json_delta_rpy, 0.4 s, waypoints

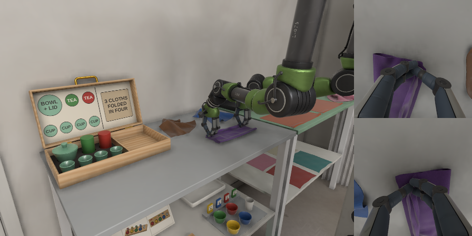R 483 -104 870, -3 1 -100, -100 8 3, 0, tips 0 -8 144, 12 2 145, -12 4 147. L 492 123 871, -2 0 -100, 100 9 -2, 0, tips 0 5 144, 12 1 145, -12 -4 146. Base. Camera -204 841 1290, 76 -57 -32, -60 -80 -1

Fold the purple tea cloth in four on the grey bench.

{"right": {"position": {"x": -0.1, "y": 0.2, "z": -2.9}, "thumb": {"thumb_x": 0.0, "thumb_y": 20.6, "thumb_z": -11.6}, "index": {"index_x": 0.0, "index_y": -14.7, "index_z": -8.5}, "middle": {"middle_x": 0.0, "middle_y": -18.2, "middle_z": -9.3}}, "left": {"position": {"x": -0.1, "y": 0.1, "z": -1.7}, "rotation": {"roll": 0.0, "pitch": 0.1, "yaw": 0.0}, "thumb": {"thumb_x": 0.0, "thumb_y": -20.0, "thumb_z": -12.2}, "index": {"index_x": 0.0, "index_y": 15.1, "index_z": -9.0}, "middle": {"middle_x": 0.0, "middle_y": 16.9, "middle_z": -8.8}}, "base": {"forward": 0.0, "left": -0.1, "turn_left": 0.0}}
